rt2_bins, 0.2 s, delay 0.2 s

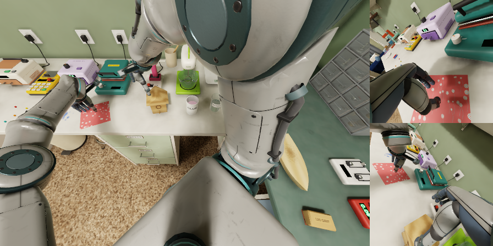R 549 -192 934, 0 0 -100, 100 0 0, 93, tips 15 -10 122, 21 103 119, 4 105 123, -13 105 119, -28 101 98. L 751 43 787, -5 -2 -100, -94 -34 5, 32, tips 15 -25 122, 21 -71 123, 4 -71 123, -12 -72 120, -28 -73 108. Camera 102 -47 1306, 40 -36 -85, -67 -74 0

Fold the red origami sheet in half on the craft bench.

0 128 128 128 128 128 128 0 128 128 128 128 128 128 128 128 128 128 128 128 128 128 128 128 128 124 128 128 128 169 128 128 128 128 128 128 128 128 128 128 128 128 128 128 128
